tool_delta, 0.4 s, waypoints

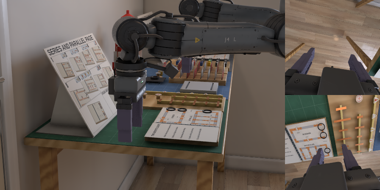R 157 301 1543, 0 100 0, 20 0 98, 50. L -25 319 936, 0 100 0, 20 0 98, 94. Base. Camera 466, 0 25 97, 100 0 0

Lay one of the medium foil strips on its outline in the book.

R426558540500500500500 L500500500500500500500 B500500500
